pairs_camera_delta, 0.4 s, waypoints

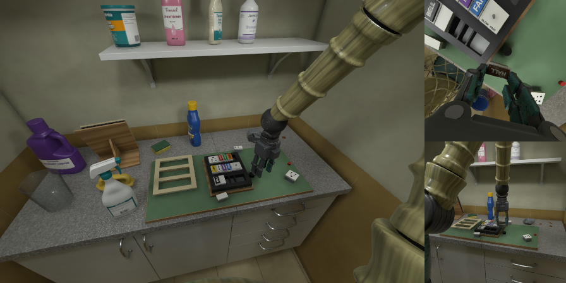R 206 113 715, -1 80 61, 85 -32 42, 44. Base. Head -15 38. Camera 658, 0 -79 -61

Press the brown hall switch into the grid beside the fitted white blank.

position x=-59 y=+1 z=-1 rotation rx=-0.5 ry=+33.4 rz=+25.6 grip=-10 | base forward=+0 left=+0 turn_left=+0.0
